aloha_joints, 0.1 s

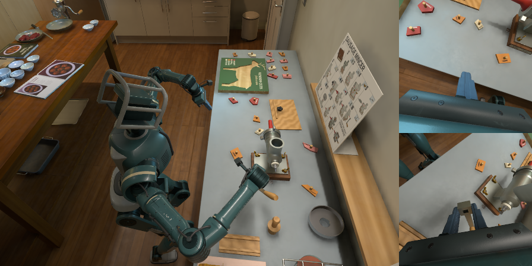R joints 109 60 -95 98 -57 77 -97, 472 -212 195, 7 52 -85, 69 59 41, 28. L joints 91 82 -67 136 -95 86 47, 389 291 180, 49 -7 -87, -13 -99 0, 0. Torso joints 308. Base. Camera 230 -775 1118, 6 68 -73, 99 -14 -5
[1.582, 1.429, -1.173, 2.371, -1.653, 1.494, 0.814, 0.00, 1.895, 1.045, -1.652, 1.705, -0.999, 1.349, -1.700, 0.25, 0.308, 0.000, 0.000, 0.000]

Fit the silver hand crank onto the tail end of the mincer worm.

[1.582, 1.428, -1.173, 2.371, -1.653, 1.493, 0.814, 0.00, 1.870, 1.039, -1.649, 1.667, -0.971, 1.330, -1.687, 0.00, 0.308, 0.000, 0.000, 0.000]
